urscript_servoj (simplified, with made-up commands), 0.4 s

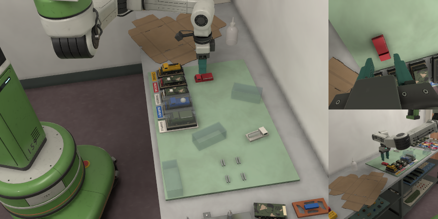R joints -100 78 96 98 -77 -87 -11, 630 340 79, -1 0 -100, 21 -98 0, 46. Torso joints 313. Base. Camera 802 -723 935, -22 67 -71, 97 23 -8
servoj([-1.7481, 1.3595, 1.6690, 1.7120, -1.3496, -1.5114, -0.1915])
rq_move(131)
set_torso([0.313])
set_base([0.000, 0.000, 0.0000])

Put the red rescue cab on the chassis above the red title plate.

servoj([-1.7382, 1.3037, 1.6848, 1.6671, -1.2948, -1.4855, -0.3262])
